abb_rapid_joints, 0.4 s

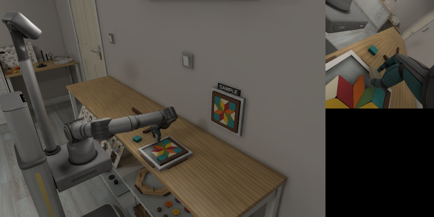R joints 85 67 81 85 -27 87 -97, 411 -173 55, 0 4 -100, 0 100 4, 12, tips 13 21 105, 13 55 105, 5 37 55. Torso joints 439. Base. Camera -152 -1101 764, 50 75 -44, 82 -57 -5
MoveAbsJ [84.8,66.8,80.9,84.7,-26.7,87.2,-96.6], vmax, fine, tool0;
g_MoveTo 12.0;
Set_thumb [12.5,21.4,104.6];
Set_index [12.9,55.2,105.1];
Set_middle [5.5,36.6,55.4];
Set_torso [439.2];
Set_base [0.0,0.0,0.0];

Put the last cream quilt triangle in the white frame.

MoveAbsJ [84.4,66.9,80.4,84.8,-27.0,86.9,-96.5], vmax, fine, tool0;
g_MoveTo 0.0;
Set_thumb [13.6,29.0,102.5];
Set_index [13.7,49.5,103.8];
Set_middle [5.4,36.7,55.3];
Set_base [0.0,0.2,0.0];
